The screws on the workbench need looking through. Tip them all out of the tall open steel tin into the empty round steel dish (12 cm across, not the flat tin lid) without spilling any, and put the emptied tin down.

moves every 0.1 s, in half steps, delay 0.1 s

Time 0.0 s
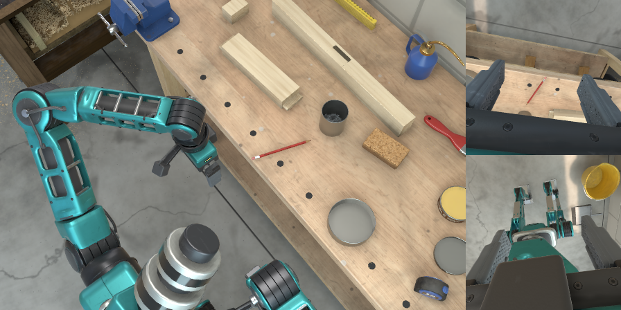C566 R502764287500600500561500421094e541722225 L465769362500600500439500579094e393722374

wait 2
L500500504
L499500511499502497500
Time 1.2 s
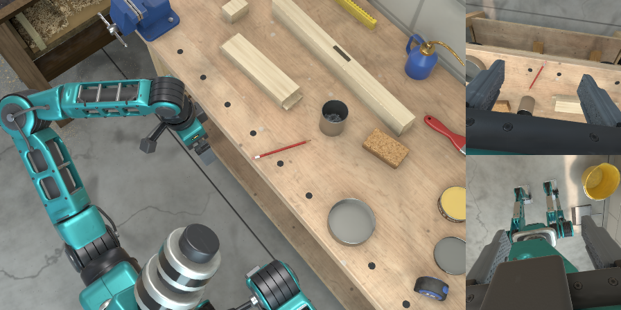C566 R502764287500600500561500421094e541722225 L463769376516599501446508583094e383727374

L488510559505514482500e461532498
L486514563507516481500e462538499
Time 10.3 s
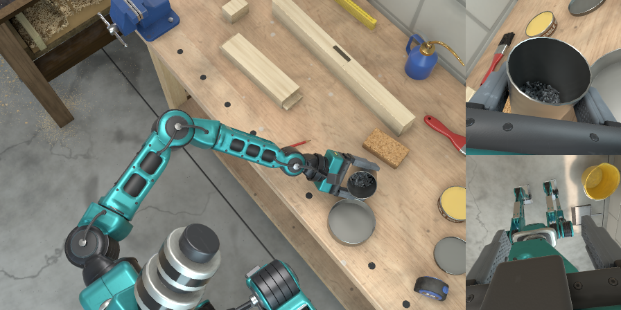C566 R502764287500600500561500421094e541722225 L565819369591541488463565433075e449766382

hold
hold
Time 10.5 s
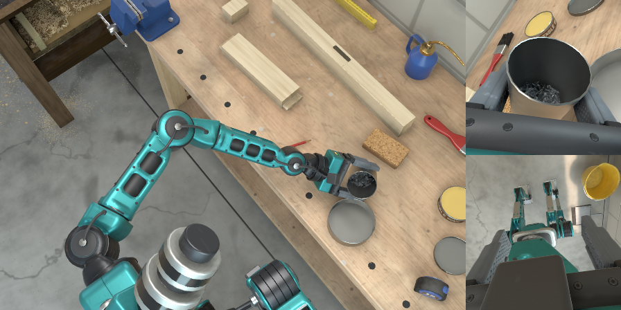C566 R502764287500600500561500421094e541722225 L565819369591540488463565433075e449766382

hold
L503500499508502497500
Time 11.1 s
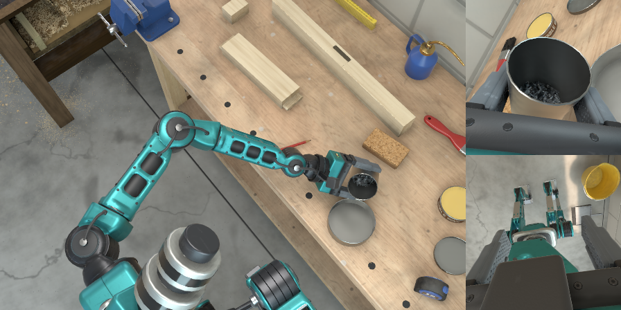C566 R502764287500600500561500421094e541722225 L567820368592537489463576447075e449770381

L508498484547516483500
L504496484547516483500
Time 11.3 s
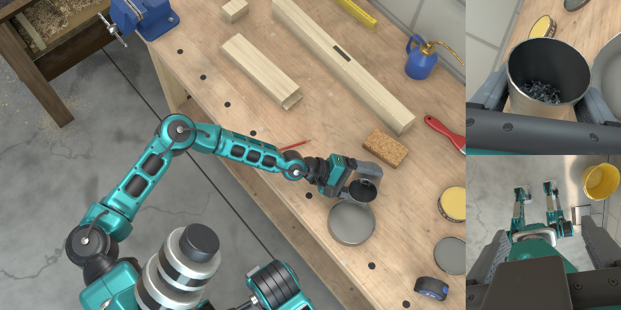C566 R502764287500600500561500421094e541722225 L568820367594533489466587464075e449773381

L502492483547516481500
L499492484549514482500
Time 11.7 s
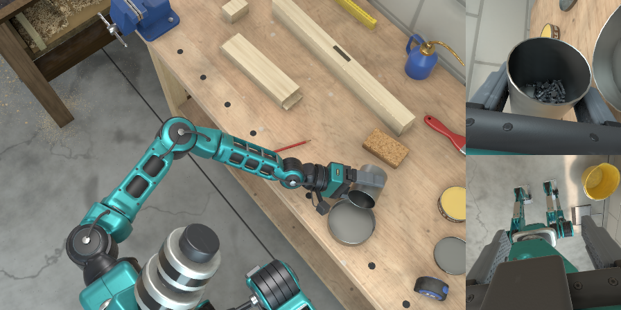C566 R502764287500600500561500421094e541722225 L568819363596524489476597502075e450774381

L498494486541510485500e505502498
L497496487536508487500
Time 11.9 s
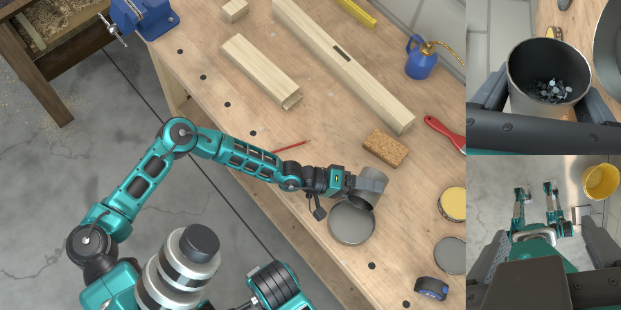C566 R502764287500600500561500421094e541722225 L568818362597522488480597516075e450774381

L497496487530506488500
L497498487527504491500
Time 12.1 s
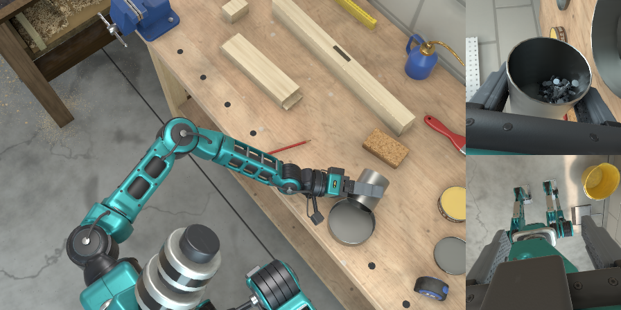C566 R502764287500600500561500421094e541722225 L568818361598518488486594530075e450774380

L498498490524504492500
L497498492520504492500
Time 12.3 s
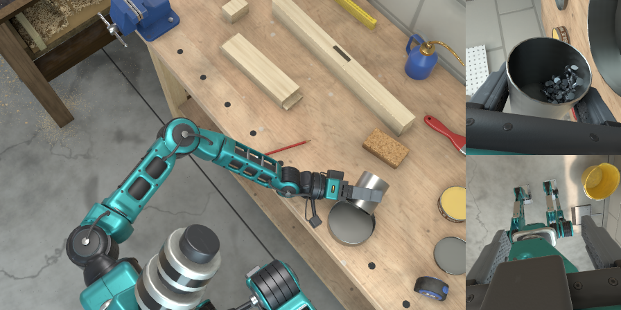C566 R502764287500600500561500421094e541722225 L568818359598516488490591540075e451773380

L496502491520502492500
L496502491520502492500
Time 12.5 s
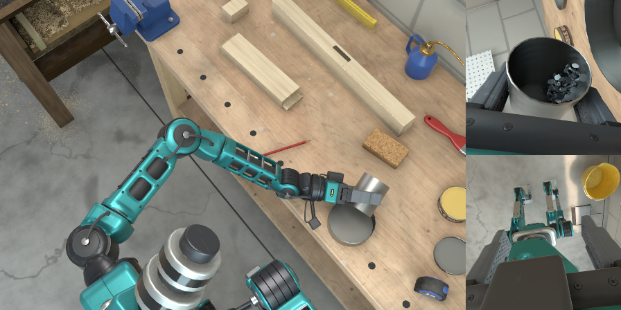C566 R502764287500600500561500421094e541722225 L568817358598514488494588547075e452773380

L497500492519502494500
L497498492519502494500
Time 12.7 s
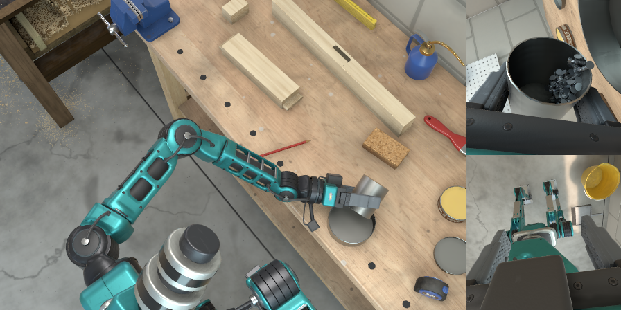C566 R502764287500600500561500421094e541722225 L567818357599511488497583556075e452772379

L497498492519502494500
L496498491519502494500
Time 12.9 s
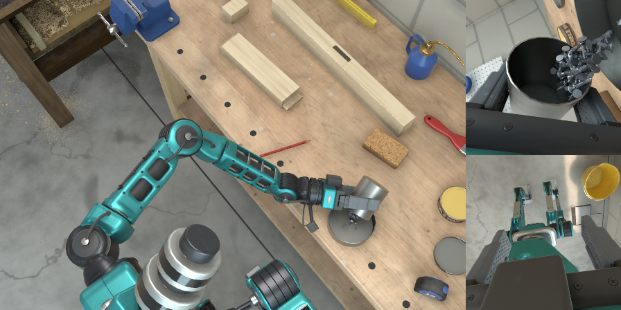C566 R502764287500600500561500421094e541722225 L567817356599510488500579562075e453772379

L496498494517502493500
L497498496513502496500
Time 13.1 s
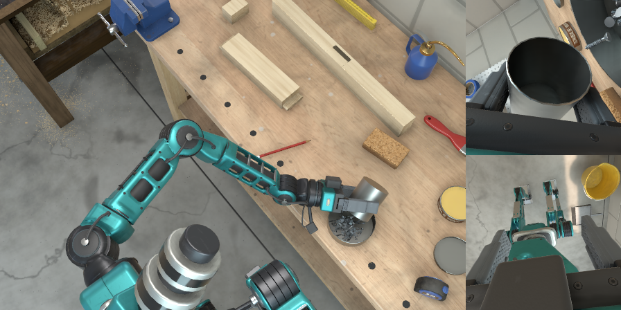C566 R502764287500600500561500421094e541722225 L566817355599509488501575566075e453772379

L497500496508500497500
hold
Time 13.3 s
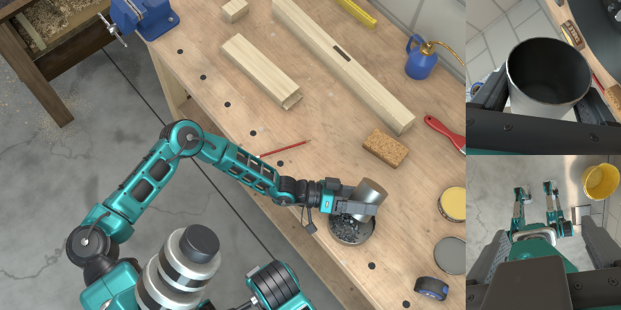C566 R502764287500600500561500421094e541722225 L566817355599507488503571570074e453772379

hold
L500500500500500500500
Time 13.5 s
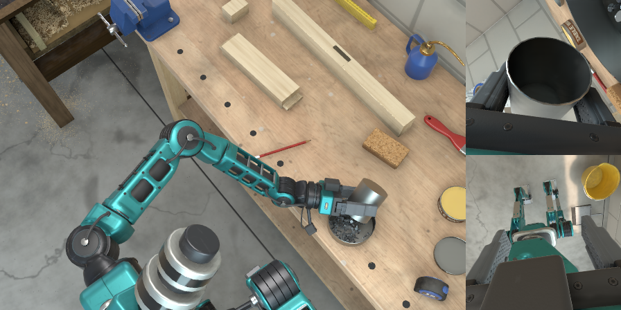C566 R502764287500600500561500421094e541722225 L566817354599507488504570571074e453771379

hold
hold
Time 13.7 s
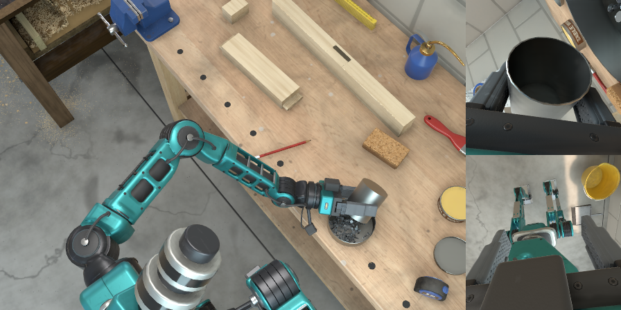C566 R502764287500600500561500421094e541722225 L566817354599507488504570571074e453771379

hold
L499496502495500502500
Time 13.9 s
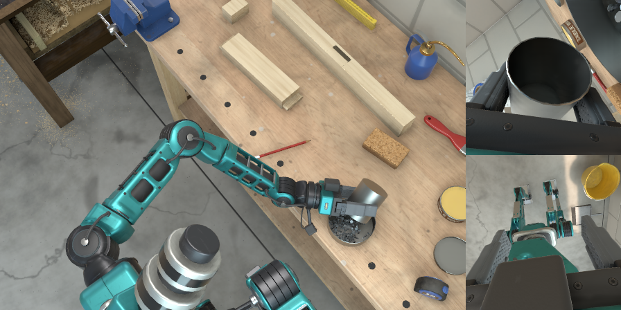C566 R502764287500600500561500421094e541722225 L566817354599507488504570571074e453771379

L498492504485500504500
L495486509471498508500
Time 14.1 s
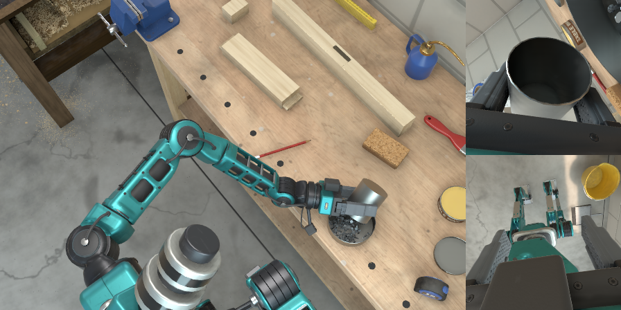C566 R502764287500600500561500421094e541722225 L566816355599507488503573569074e452771379

L494486512458496512500
L490484520445494515500
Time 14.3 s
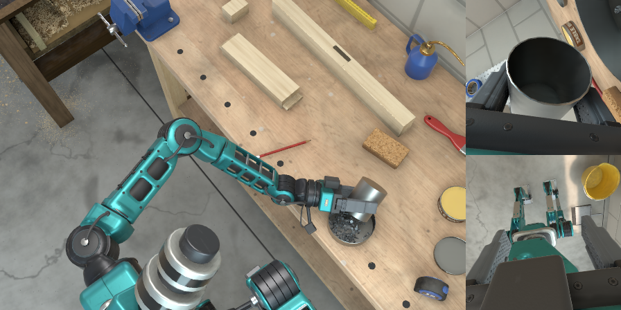C566 R502764287500600500561500421094e541722225 L565815356599509488499581559074e450771381

L485488526440492517500
L482490531437492518500
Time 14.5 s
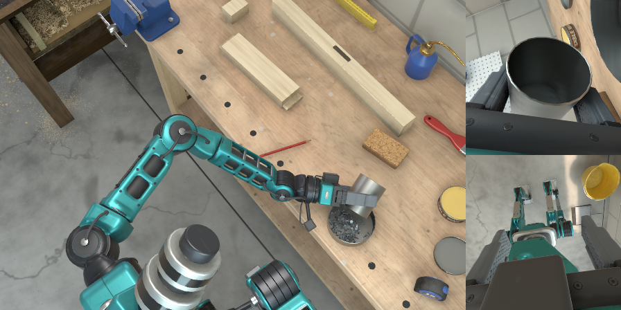C566 R502764287500600500561500421094e541722225 L564813358598513488493592539074e447771383

L481494533437490518500
L480498535437488518500
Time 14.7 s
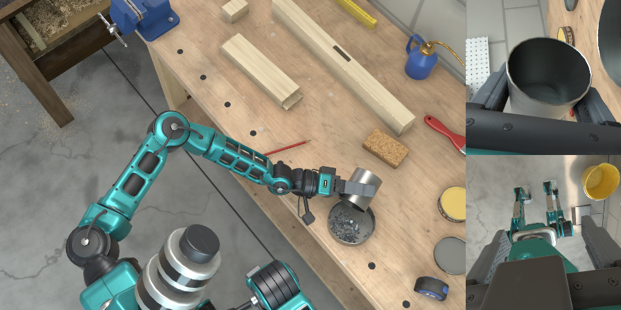C566 R502764287500600500561500421094e541722225 L562813361598516488487597522074e444772384

L478502534438488516500
L480504535438486516500
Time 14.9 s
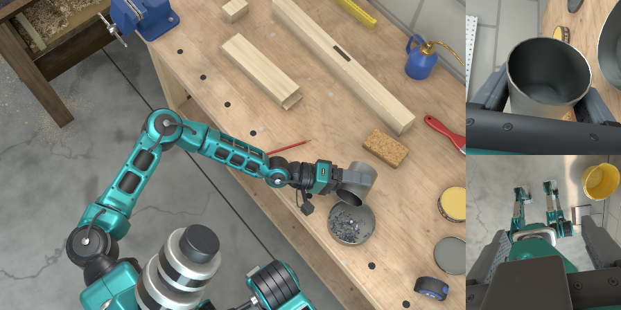C566 R502764287500600500561500421094e541722225 L560812366597521488478597491074e438774386

L480508535440486517500
L481510533440484517500
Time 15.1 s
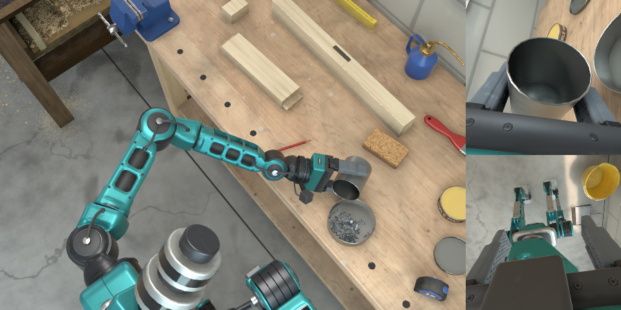C566 R502764287500600500561500421094e541722225 L558813368597523488475593473074e437775387

L482514531439482519500
L486516529440482517500
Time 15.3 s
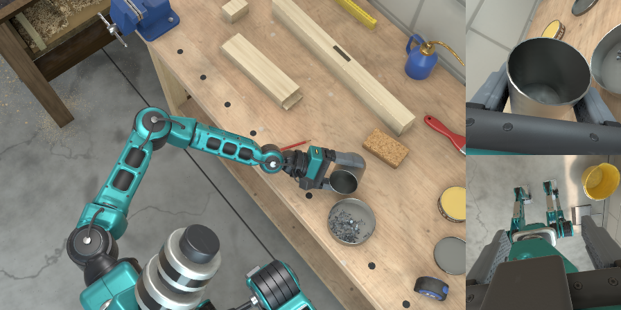C566 R502764287500600500561500421094e541722225 L555815373595528488471579445074e433775388

L486518527440480517500
L486522522440478517500
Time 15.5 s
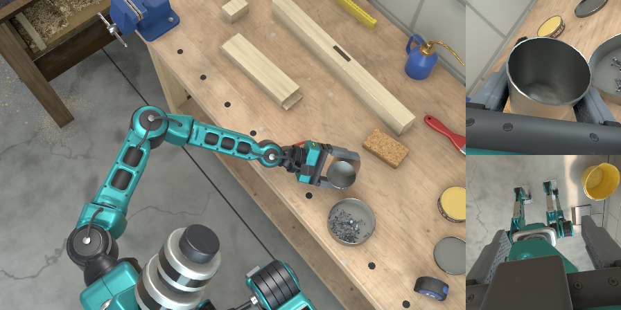C566 R502764287500600500561500421094e541722225 L554816376594531488471562427074e432775388

L487524521442478518500
L489528517442478518500
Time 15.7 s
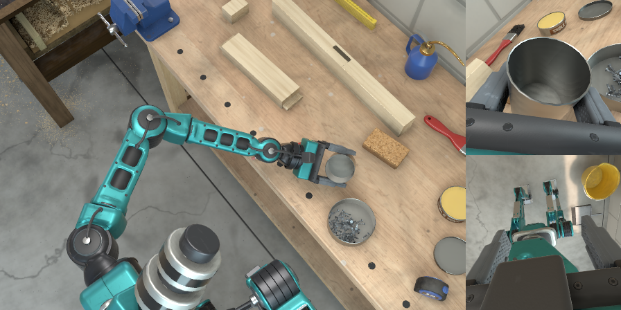C566 R502764287500600500561500421094e541722225 L552819378593535489474541413074e432774389

L491530513444478517500
L493538510457482514500
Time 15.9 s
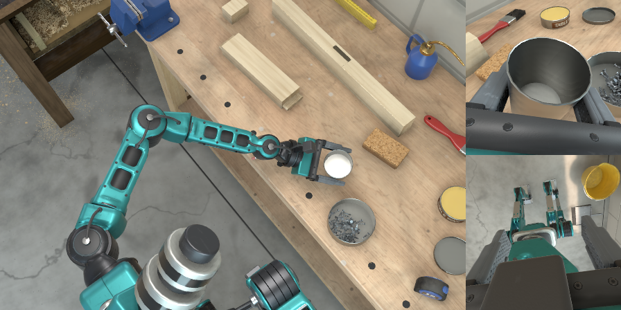C566 R502764287500600500561500421094e541722225 L551822380592538488480519404074e432773389

L495546509473488509500
L498542504487494504500
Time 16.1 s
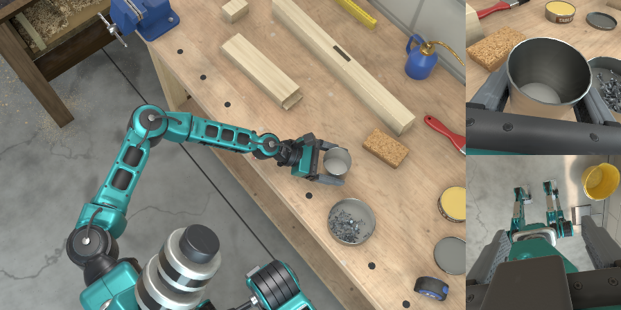C566 R502764287500600500561500421094e541722225 L550825381591540488485506401074e433774388

L499532502
L500520500
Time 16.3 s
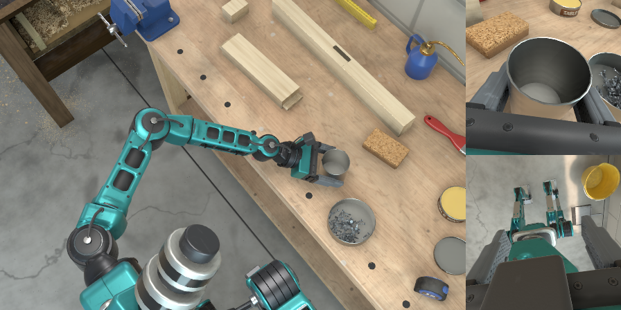C566 R502764287500600500561500421094e541722225 L550831382590541488487500401074e433779388

L500510500
L500504500
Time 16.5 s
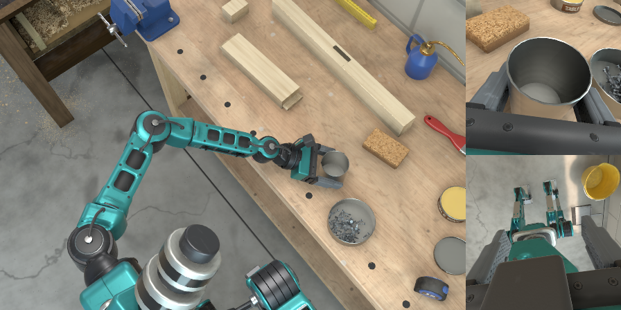C566 R502764287500600500561500421094e541722225 L550833382590541488487500401074e433780388

hold
hold
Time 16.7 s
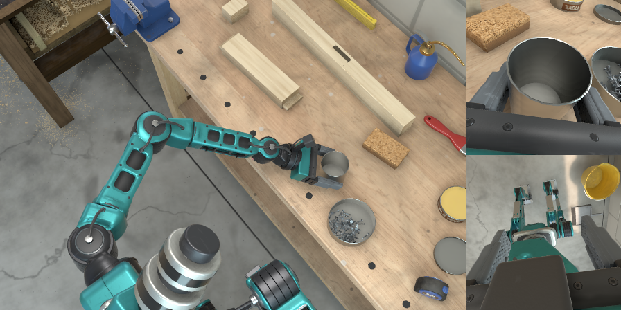C566 R502764287500600500561500421094e541722225 L550833382590541488487500401074e433780387

L500500500500500500520
hold
hold
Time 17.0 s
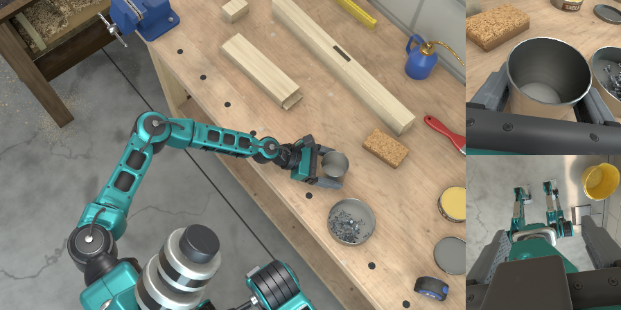C566 R502764287500600500561500421094e541722225 L550833382590541488487500401074e433780387

hold
hold
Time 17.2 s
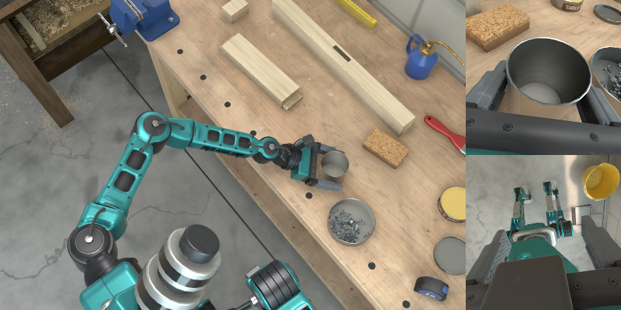C566 R502764287500600500561500421094e541722225 L550833382590541488487500401093e433780387

hold
L498498499
L488492501
